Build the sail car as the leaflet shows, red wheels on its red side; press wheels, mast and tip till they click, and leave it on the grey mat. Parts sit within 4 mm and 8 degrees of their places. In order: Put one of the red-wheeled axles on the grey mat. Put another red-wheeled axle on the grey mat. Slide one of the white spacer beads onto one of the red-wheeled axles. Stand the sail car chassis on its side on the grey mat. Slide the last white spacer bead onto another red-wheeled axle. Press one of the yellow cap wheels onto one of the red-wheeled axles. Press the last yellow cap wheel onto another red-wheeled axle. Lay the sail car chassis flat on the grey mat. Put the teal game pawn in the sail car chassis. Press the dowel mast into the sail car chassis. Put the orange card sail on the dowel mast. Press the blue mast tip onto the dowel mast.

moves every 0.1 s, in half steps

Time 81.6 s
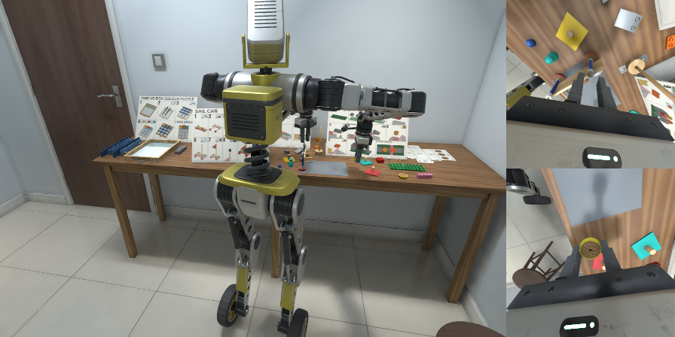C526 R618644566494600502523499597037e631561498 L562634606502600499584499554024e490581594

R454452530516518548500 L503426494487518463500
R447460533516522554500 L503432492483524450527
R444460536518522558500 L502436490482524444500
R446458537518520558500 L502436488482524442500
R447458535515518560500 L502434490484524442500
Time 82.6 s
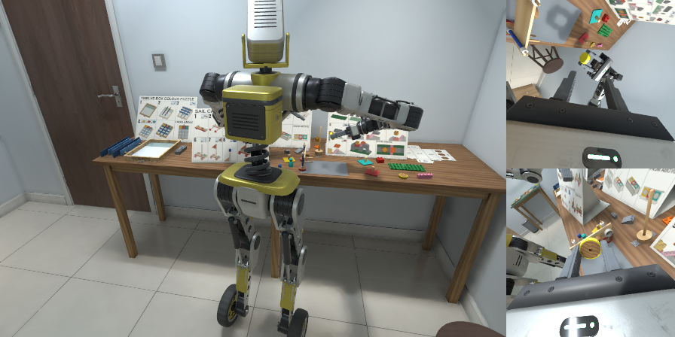C526 R588618584414535538547521586037e628572496 L563595601580547463558424529051e458594594

R453450532506506564500 L525490484496506479500e518524481
R456450530506504564500 L527508487
R458450531506502564500
R460450529505500562500 L502502498
R462452528505500560500
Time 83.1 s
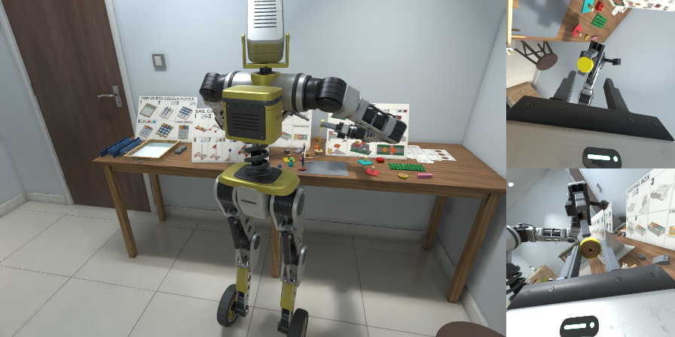C526 R577604593411480540530541586037e620586503 L567596599582542461555422529051e461597592

R469460523505500552500e466538530
R479472516503498537500
R488484510502498521500
hold
R500498500
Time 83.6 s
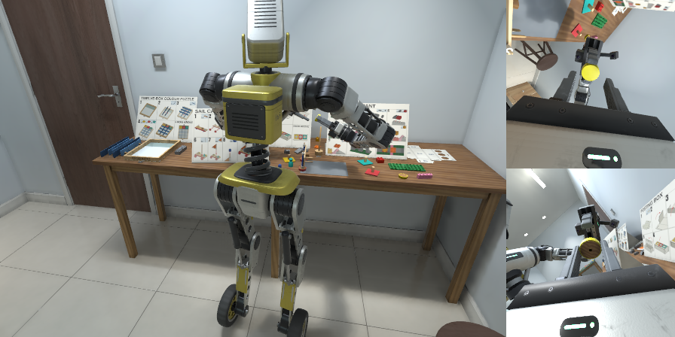C526 R573599596418458539518545587037e614593509 L567596599582542461555422529051e461597592

hold
R500500500
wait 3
L513506494
L527512487
L532514483
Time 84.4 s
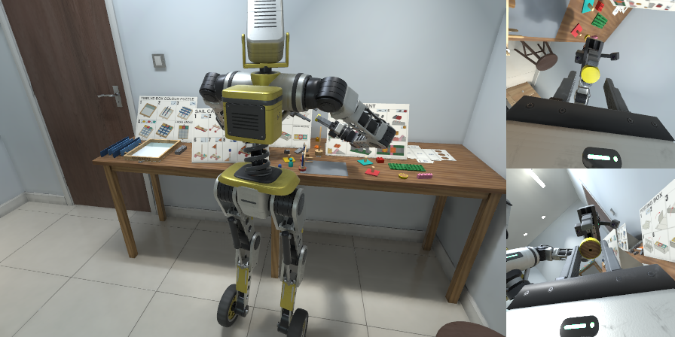C526 R573599596418458539518545587037e614593508 L570597597582542460555422529051e463598591

L532514483
L525512488
L518510491
L511506496
hold
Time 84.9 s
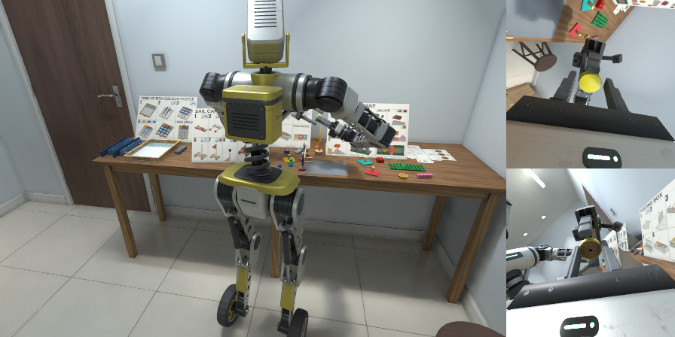C526 R573599596418458539518545587037e614593508 L576600594582542461555422529051e468598590

hold
L498500500500500500460
L498500500500500500460
L500500500500500500460
L500498500500500500490
L500498500500500500490
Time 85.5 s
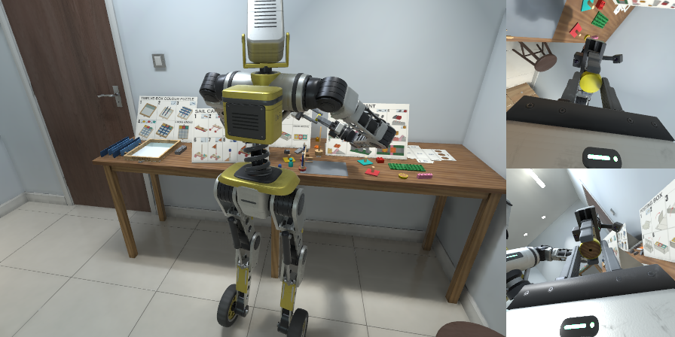C526 R573599596418458539518545587037e614593508 L576600594581543461555422529036e468598590

L500498500500500500490
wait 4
R500502500500500500515
hold
hold
L500502500
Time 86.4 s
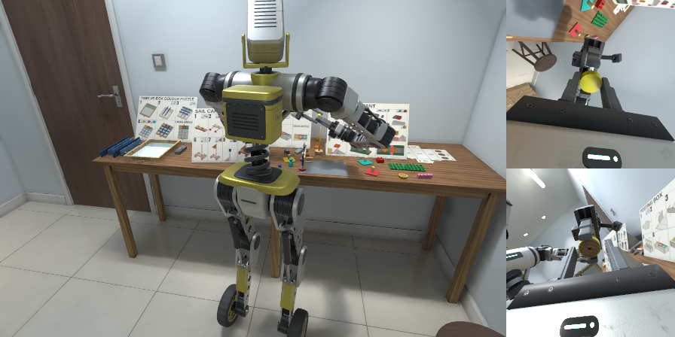C526 R573599596418458539518545587052e614593509 L576600594582542461555422529036e468598590

R516508493498500498500 L486498508501498504500
R547522478496502497500 L461492521500494510500
R571538466488504486500 L454500526499488526500
R584548463475506469500 L470524521498482544500
R593550460465508457500 L487542514500478557500
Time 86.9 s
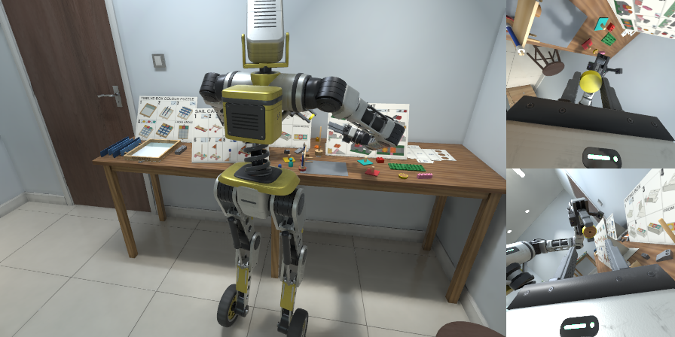C526 R589608589414477546529552580052e619589502 L568602599572561469569437537036e463593594

R595552459462510454500 L492548513501474561500
R595552459460510452500 L492546513501472559500
R595554459460510452500 L489546514504470558500
R597554457462512452500 L489544514507468558500
R600552455462514452500e520448471 L490542512510466557500
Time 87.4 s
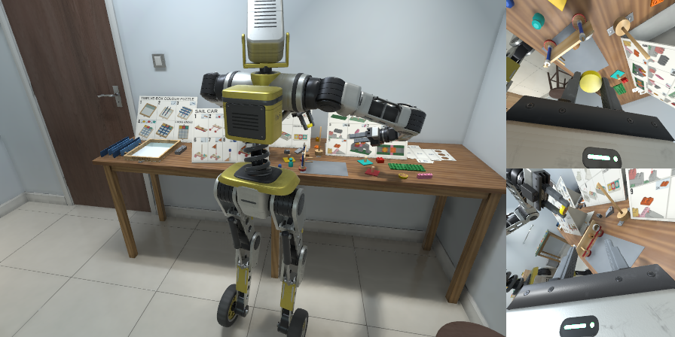C526 R616622577423534553562556554052e628574491 L566615603534593487579479557036e476582599

R600550455462514452500e516452479 L488540512512466553500
R602550456462516452500e511460484 L488540512513466551500
R604552454462516452500 L490540510511472541500
R605550450464516453500 L493540505508482524500
R604548452464518451500 L495530503504492511500
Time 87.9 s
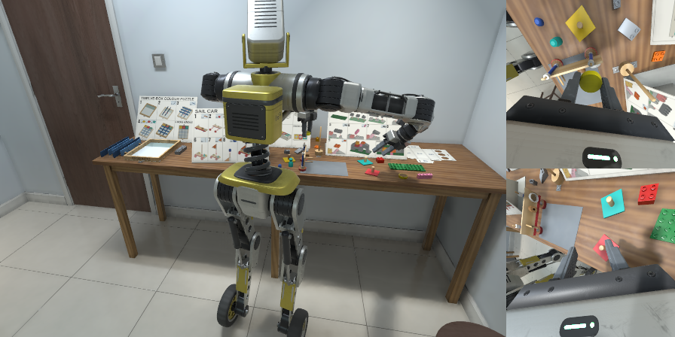C526 R644636564456579542590536526052e631564487 L563626605501600500567500574036e491577595

R607544451465520449500 L498514500501498504500
R605544450466518451500
R601544452468518453500
R578544464474514463500
R542540481488506479500
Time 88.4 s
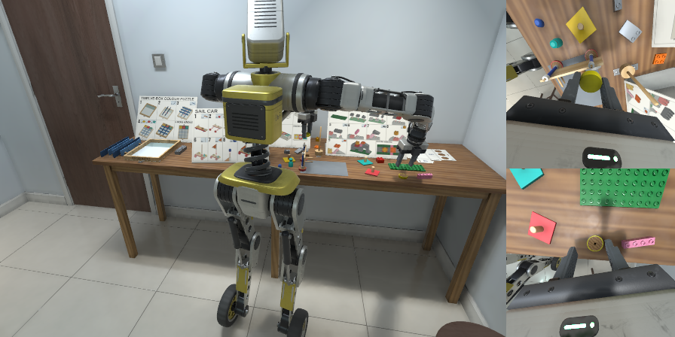C526 R669648553497598522600502506052e631562489 L563627605500600500567500574036e492577595

R513532494495502493500
R502516498
hold
hold
hold
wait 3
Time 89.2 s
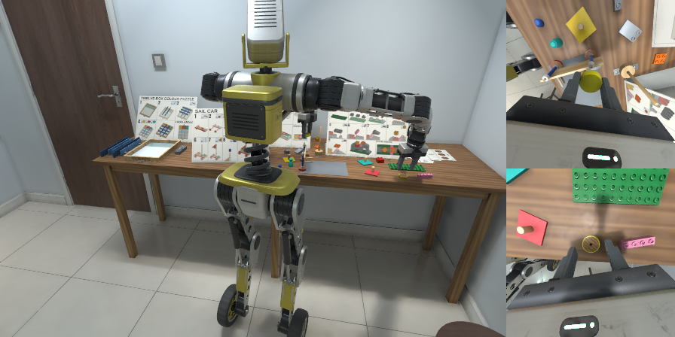C526 R670651553499598521600500505052e631564491 L563627605500600500567500574036e492577595

R498524500
R498546500
R500546500
R500534500
R500518498
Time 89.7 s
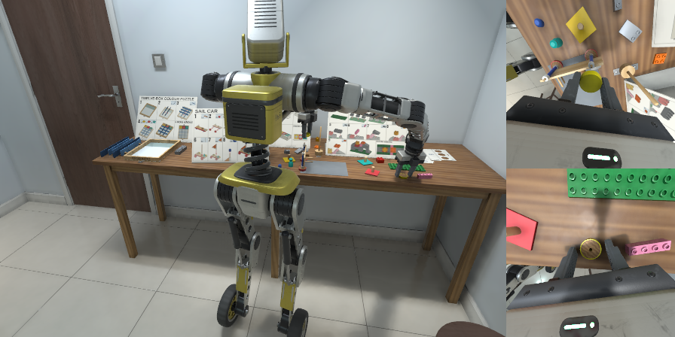C526 R669660553499598521600500505052e629569494 L563627605500600500567500574036e492577595

hold
R500500500
R500500500500500500460
R500500500500500500460
R500500500500500500463
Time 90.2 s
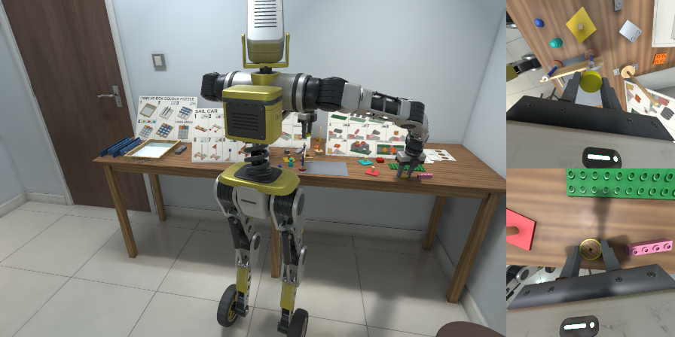C526 R669660552499598521600500505037e629569495 L563627605500600500567500574036e492577595

hold
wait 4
L495522505
L492540509
L490542508
L493532505
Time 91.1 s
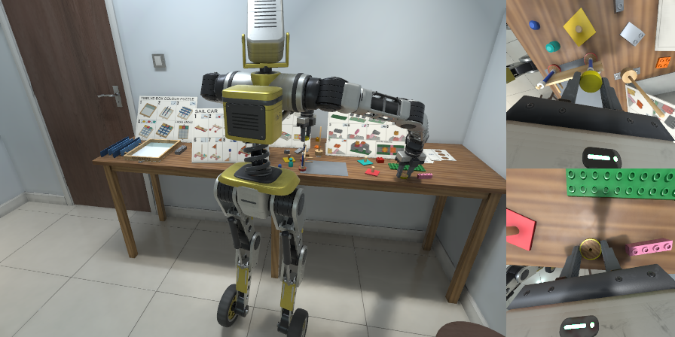C526 R669660552499598521600500505037e629569495 L562633606500600500567500574036e491580594

L498524502
L500516500
L500514500
L500514500
L500508500
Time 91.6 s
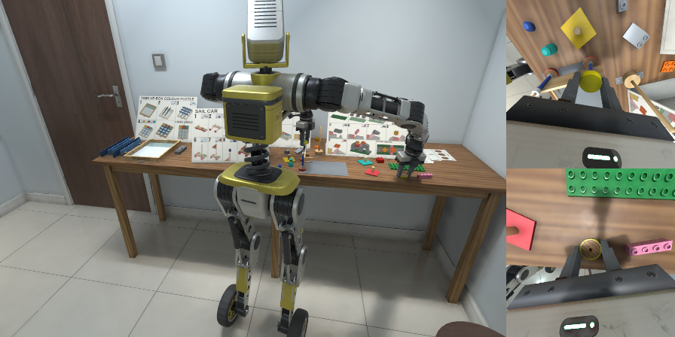C526 R669660552499598521600500505037e629569495 L561638606500600500567500574036e491582593

L500502500
hold
hold
L500508500
L500514500
L500522500
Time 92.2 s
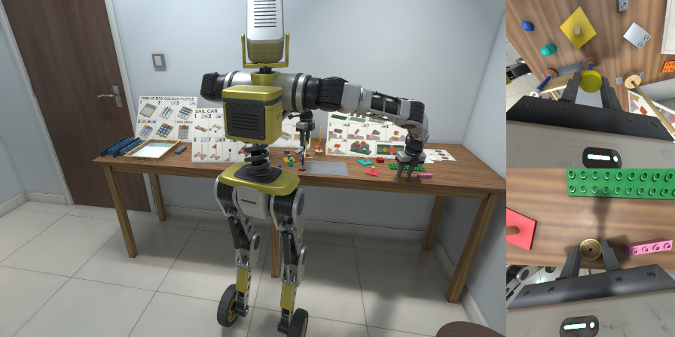C526 R669660552499598521600500505037e629569495 L561638606500600500567500574036e491582593

L500528500
L498528500
hold
L496518499
L496506499
L498498500
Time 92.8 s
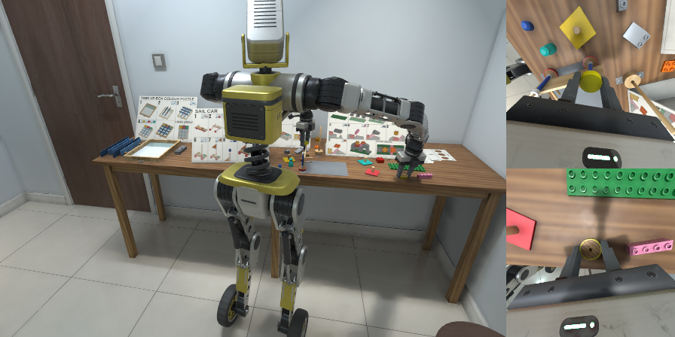C526 R669660552499598521600500505037e629570495 L561638606500600500567500574036e491582593

L498490500
L500488500
hold
L500500500
hold
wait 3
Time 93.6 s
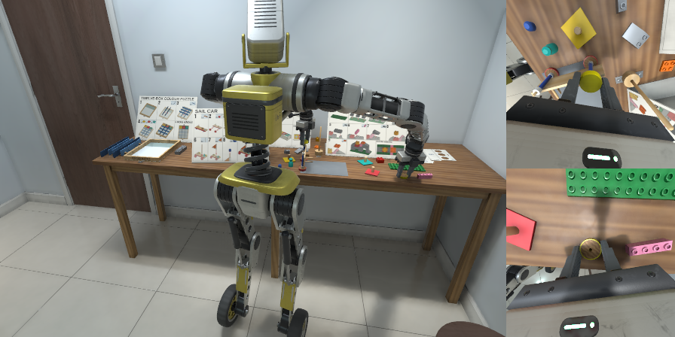C526 R669660552499598521600500505037e629569495 L561637606500600500567500574036e490581594

L500486500
L502472498e502496502
L505464495
L507464493
L509468496
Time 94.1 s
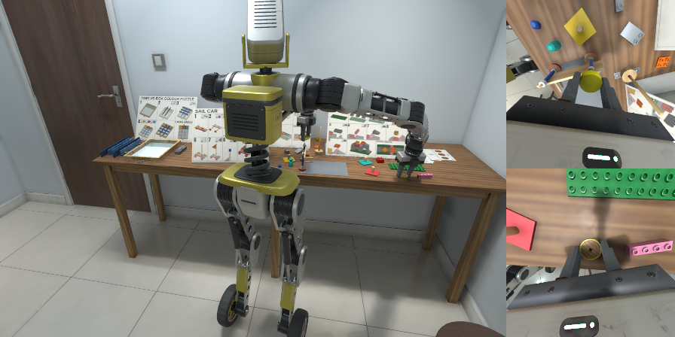C526 R669660552499598521600500505037e629570495 L562630606500600500567500574036e491579594

L507476495
L503488496
L500496498
hold
L500500500
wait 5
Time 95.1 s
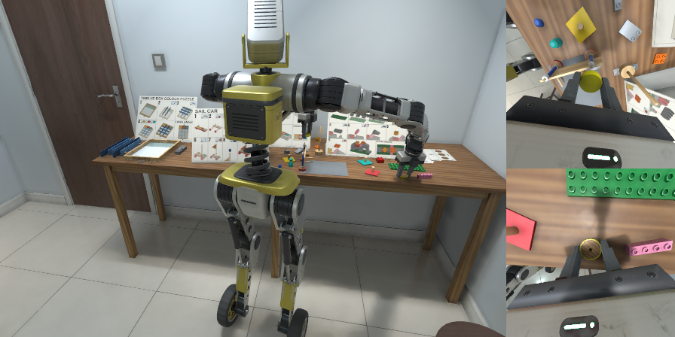C526 R669660552499598521600500505037e629570495 L563627605500600500567500574036e492578595

L495520505
L490540508
L490542508
L493532505
L498522502
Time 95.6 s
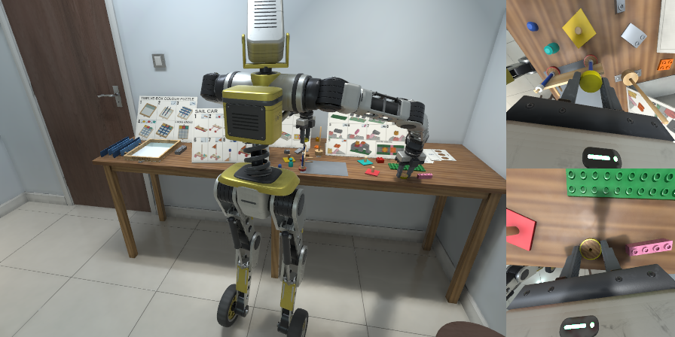C526 R669660552499598521600500505037e629570495 L561635606500600500567500574036e490581594

L500518500
L500516500
L500514500
hold
hold
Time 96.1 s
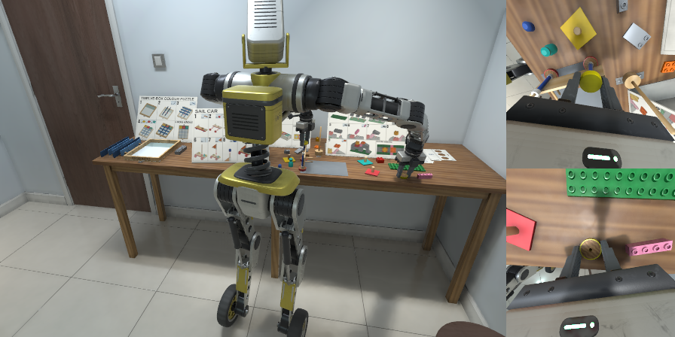C526 R669660552499598521600500505037e629570495 L561638606500600500567500574036e490582593

hold
L500506500
L500512500
L500516500
L500522500
L498528500
L498532500
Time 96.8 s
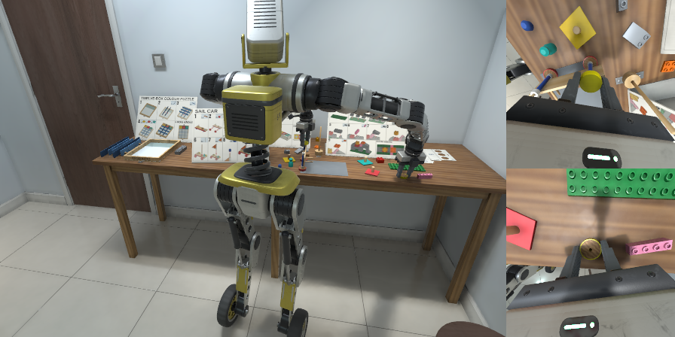C526 R669660552499598521600500505037e629570495 L562639607500600500567499574036e491582593

hold
hold
L496518499
L496506499
L498496500
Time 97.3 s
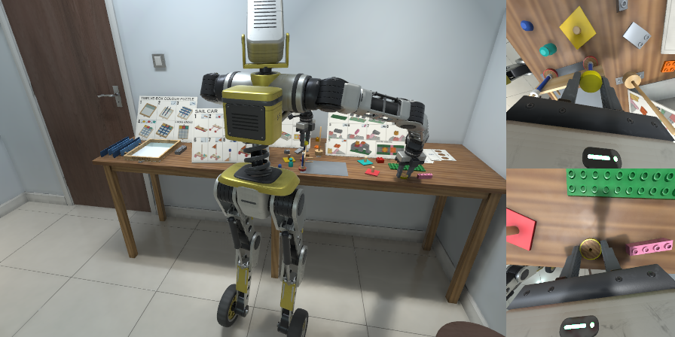C526 R669660552499598521600500505037e629570495 L561639606500600500567500574036e491582593

L498488500
L500486500
hold
hold
hold
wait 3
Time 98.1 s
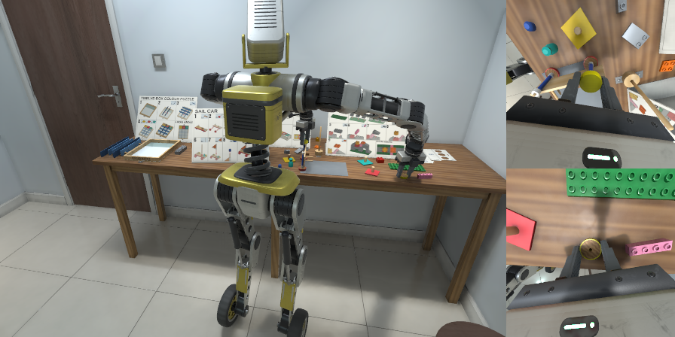C526 R669660552499598521600500505037e629570495 L561637606500600500567500574036e490582593

R500466500496500499500e507474493 L500506500
R500436498492500499500e513456486 L500512500
R501436496486500499500e507462493
R499454494484500501500e505476507 L500504500
R500476498490500500500
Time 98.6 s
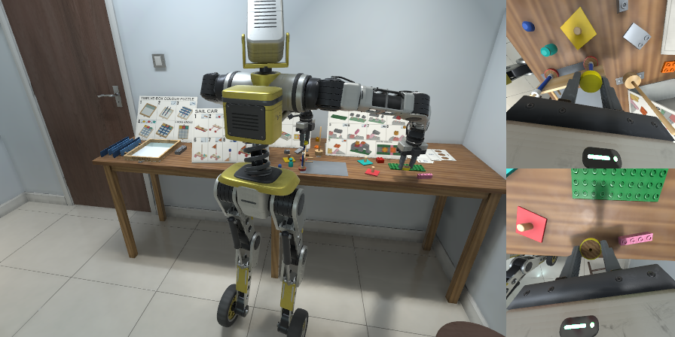C526 R670648552499599512600500505037e631562493 L561639606500600500567500574036e491582593

R500492500496500499500
hold
hold
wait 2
R500502500
R498502502
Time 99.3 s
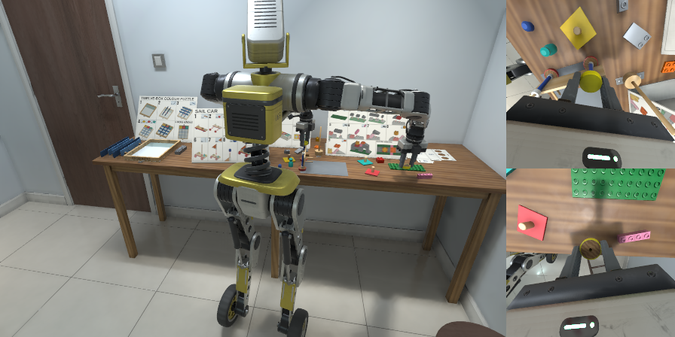C526 R670647552500599510600500505037e631561494 L561639606500600500567500574036e491582593

hold
hold
hold
L500500500500500500514
hold
hold
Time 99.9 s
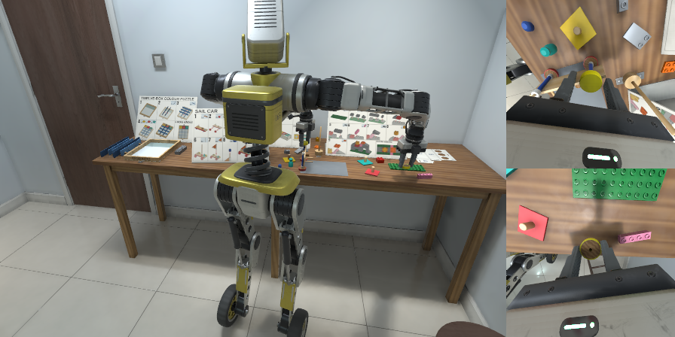C526 R669647552500599510600500505037e631561494 L561639606500600500567500574050e491582593

hold
R489486504503500507500 L500480500
R469462515511502516500 L500448500499500496500
R442450530521504528500 L501428496493504482500
R415452543529506540500 L501428492484508465500
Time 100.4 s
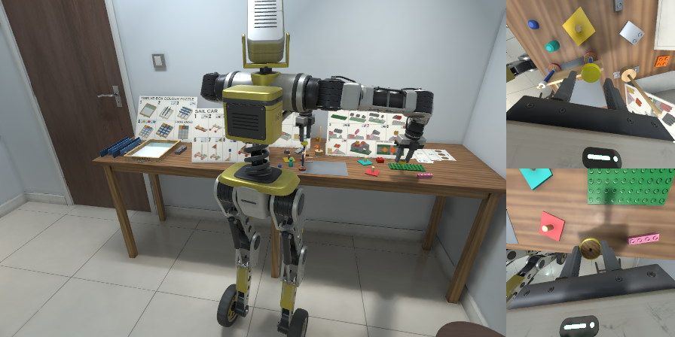C526 R662641555488598519599511504037e632559490 L562629606506600498568498574050e487580596

R397458550534506547500 L503432492479512451500
R395458552538506550500 L504434491476512445500
R395458552537506552500 L504434489478512443500
R395456552535506553500 L502434488478512443500
R397456552533504553500 L502434490480510443500e444542484
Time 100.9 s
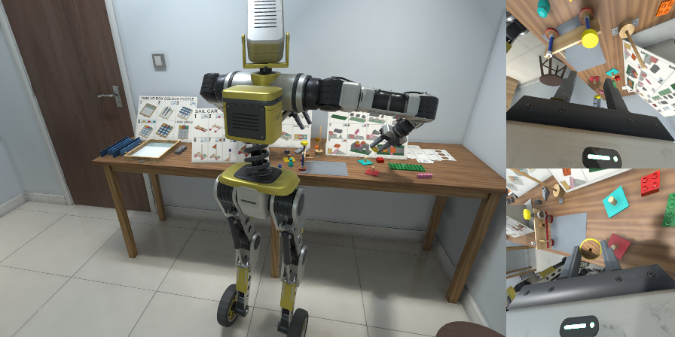C526 R634629569450572548584553509037e631562483 L562611603552582476569477568050e467587598

R399454548533502555500 L501432492480508441500
R398454546533502555500e495528507 L504436489482510444500
R400452546533500555500 L511442486484510446500
R402450547531500554500 L517462485487506461500
R402450545531498554500 L525492484493502482500
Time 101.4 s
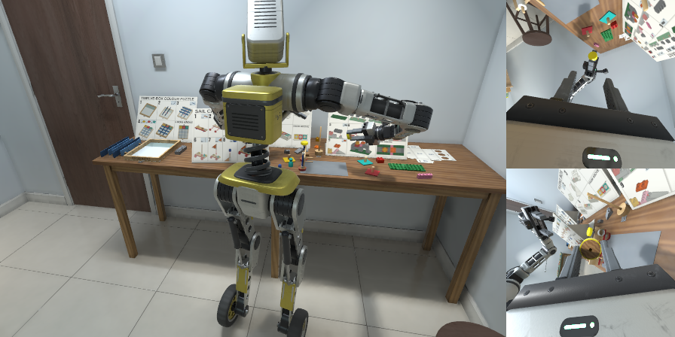C526 R606616582426522563549582529037e629571485 L564595600581545461558455568050e460597592

R404450543531496554500 L525506488
R407452542531496554500
R409452540531494554500 L502502498500500500500
R413452539529494552500e457566555
R427460531525494543500 L500502500
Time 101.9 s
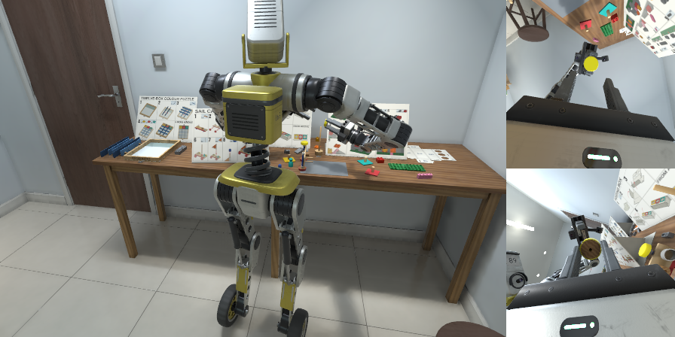C526 R581603593426465558503584554037e620589497 L567596598581542461557455569050e462598591

R447474521517496532500
R471484513509498518500
R489494506
hold
R500502500500500500500
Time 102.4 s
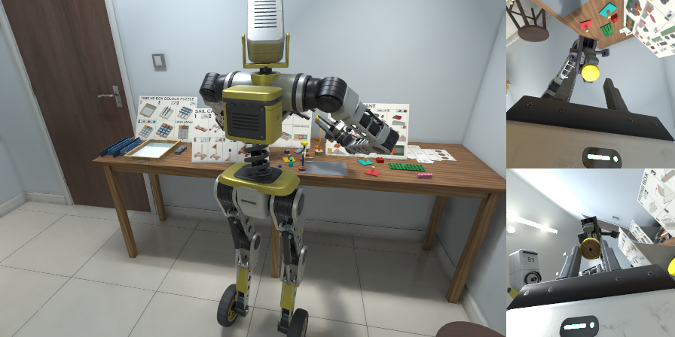C526 R573599596432449553489578561037e615595502 L567596599581543461557455569050e462598591

hold
hold
hold
hold
L518510491
L536518480
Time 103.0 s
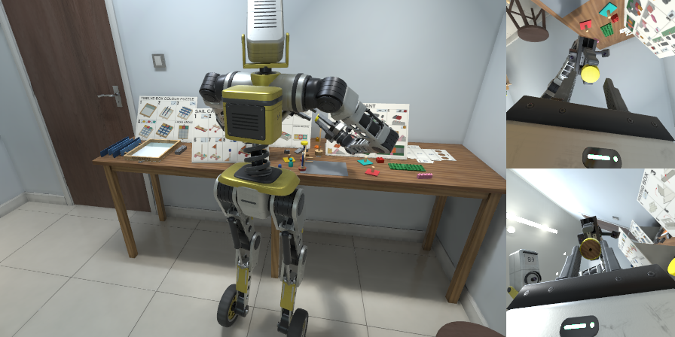C526 R573599596432449553489578561037e615595502 L570597597581543460557455569050e463598591

L541520479
L534516484
L518510491
L507504497
hold
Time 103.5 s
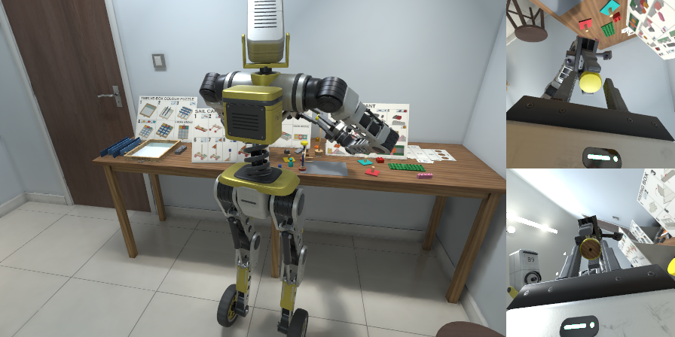C526 R573599596432449553489578561037e615595502 L576600594581543460557455569050e468599589

hold
L500500500500500500460
L500500500500500500460
L500500500500500500460
L500498502500500500490
L500498500500500500490
R500500498 L500500500500500500490
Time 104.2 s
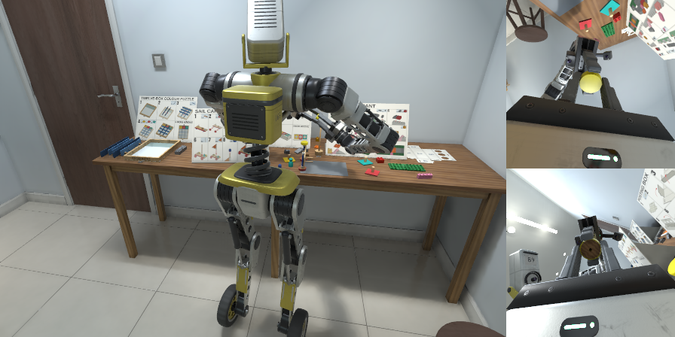C526 R574599596432449553489578561037e615595502 L576600594581543460557455569036e468599589

hold
hold
R500500500
hold
hold
R500500500500500500515
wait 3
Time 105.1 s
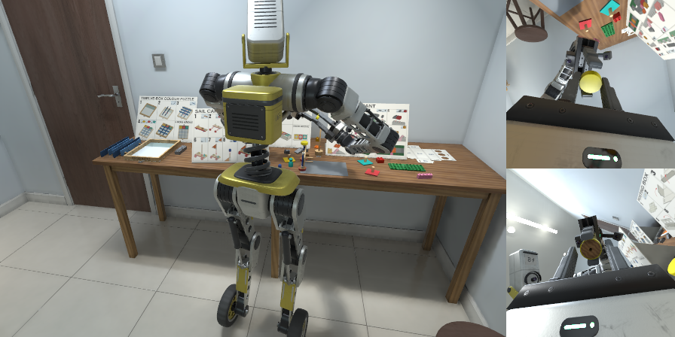C526 R574599596432449553489578561052e615595502 L576600594581543460557455569036e468599589

R510502492 L485494505502500502500
R526506478 L459486515501498506500
R533502474 L452496507505496519500
R526490480 L464522483511496539500
R514484488 L478542467517494552500e510472520
